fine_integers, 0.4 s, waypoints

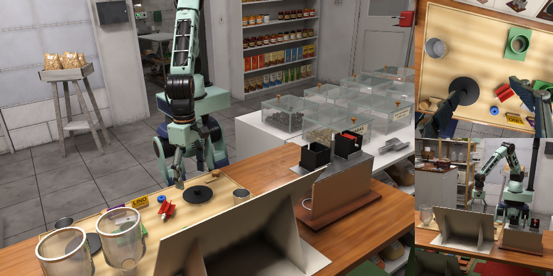R 477 -252 143, 0 0 -100, 46 -89 0, 105. Base. Camera 1256 -618 647, -80 45 -41, 52 85 -8
47710,-25183,14350,30505,7478,47,10536,0,0,0

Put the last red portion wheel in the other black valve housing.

43980,-33454,8225,28673,12792,-5,10538,0,7,1
